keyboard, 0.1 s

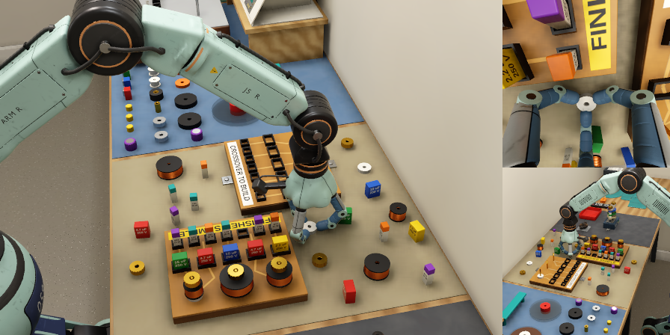R 70 809 808, 0 100 0, 46 0 89, 23, tips 0 -20 132, 17 9 132, -17 10 132. Base. Camera 809, -3 63 78, 100 5 0

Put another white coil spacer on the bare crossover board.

> r4 x15 thumb 0 2 0 index -1 0 0
